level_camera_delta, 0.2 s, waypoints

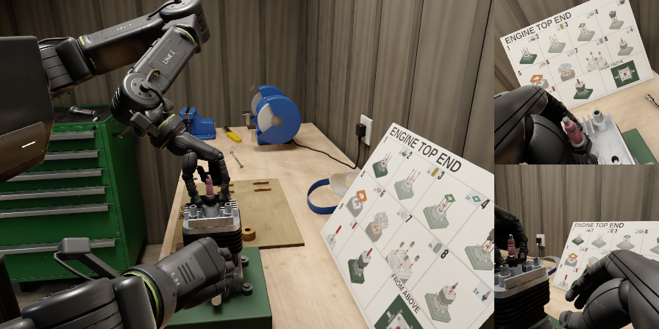R -73 288 398, -4 62 78, 87 -36 34, 11, tips 13 27 105, 18 51 105, 3 51 105, -10 52 102, -23 53 92. L -72 261 542, 11 94 -33, -97 2 -24, 15, tips 12 -20 105, 13 -59 106, 5 -36 63, -8 -33 55, -18 -33 50. Base. Camera 462, -1 35 94, 100 4 0

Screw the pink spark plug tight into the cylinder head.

R500500502500500500500i500501500m500500500r500500500l500500500 L500500502501498500501t501500500i500500500m500500500r500500500l500500500 B500500500
